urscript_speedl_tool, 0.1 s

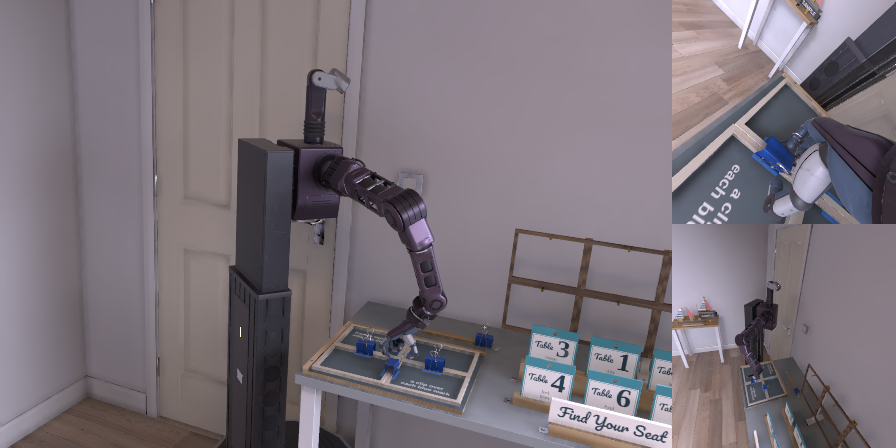R 220 777 1524, 14 99 -6, -92 15 37, 28, tips 13 12 90, 13 69 91, 5 37 62, -9 33 55, -18 33 50. Base. Camera 838, 2 26 97, 100 -6 0

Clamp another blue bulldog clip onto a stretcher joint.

speedl(in_tool([0.012, 0.004, -0.037, 0.64, 0.07, -0.01]), a=5)
rq_move(167)
set_thumb([0.000, 0.000, 0.000])
set_index([-0.001, -0.010, 0.005])
set_middle([0.000, 0.000, 0.000])
set_ring([0.000, 0.000, 0.000])
set_little([0.000, 0.000, 0.000])
set_base([0.000, 0.000, 0.00])
